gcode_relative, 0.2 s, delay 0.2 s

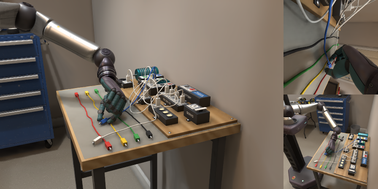R 453 -91 833, -61 -40 -68, 56 -83 -1, 13, tips 15 27 125, 15 66 126, 6 44 75, -10 40 66, -22 39 60. Base. Camera 265 -842 1190, 36 87 -34, 92 -39 -2

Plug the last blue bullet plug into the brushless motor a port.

G91 G1 X0.0 Y0.0 Z0.0 A0.0 B0.0 C0.0 S1.6
M100 (thumb) -0.1 2.3 0.1
M100 (index) 0.5 -2.7 0.0
